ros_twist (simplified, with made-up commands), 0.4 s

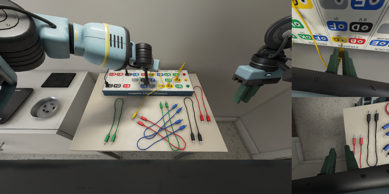R 414 -350 957, -30 -3 -95, -9 100 -1, 22. L 665 -24 892, 62 -18 -77, 27 96 -1, 11. Base. Head 0 54. Camera 200 0 1264, 59 0 -81, 0 -100 0

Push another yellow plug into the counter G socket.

right_twist: {linear: {x: 0.000, y: 0.000, z: 0.000}, angular: {x: 0.00, y: 0.00, z: 0.00}}
right_gripper: {position: 0.022}
left_twist: {linear: {x: 0.000, y: 0.000, z: -0.018}, angular: {x: 0.00, y: 0.00, z: 0.00}}
left_gripper: {position: 0.000}
cmd_vel: {linear: {x: 0.000, y: 0.000}, angular: {z: 0.000}}
head: {pan: 0.00, tilt: 0.00}
